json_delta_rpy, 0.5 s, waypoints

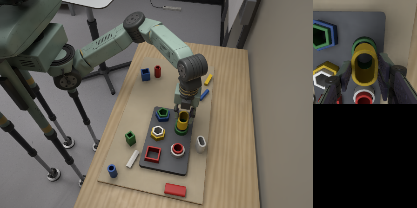R 743 -115 121, 0 0 -100, 100 -4 0, 39. Base. Camera 724 -618 820, -10 61 -79, 98 17 0

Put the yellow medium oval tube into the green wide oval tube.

{"arm": {"position": {"x": -1.5, "y": -0.1, "z": -11.4}, "rotation": {"roll": 0.1, "pitch": -0.5, "yaw": -0.5}, "grip": 0.26}}
